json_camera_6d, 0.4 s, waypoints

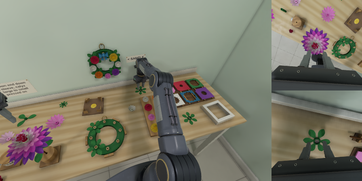R 41 -31 979, 0 70 71, 84 -39 38, 36. L -458 113 420, 0 70 71, 77 -45 44, 36. Base. Camera 722, 0 -70 -72
{"right": {"position": [0.041, -0.031, 0.979], "rotation": [-0.542, -0.602, 0.587, 0.840, -0.386, 0.380], "gripper": 0.036}, "left": {"position": [-0.458, 0.113, 0.420], "rotation": [-0.634, -0.551, 0.543, 0.774, -0.454, 0.442], "gripper": 0.036}, "base": [0.000, 0.000, 0.000]}

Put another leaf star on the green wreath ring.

{"right": {"position": [0.041, -0.013, 0.997], "rotation": [-0.536, -0.608, 0.586, 0.844, -0.384, 0.374], "gripper": 0.036}, "left": {"position": [-0.459, 0.113, 0.420], "rotation": [-0.637, -0.553, 0.538, 0.771, -0.455, 0.445], "gripper": 0.036}, "base": [0.000, 0.000, 0.000]}
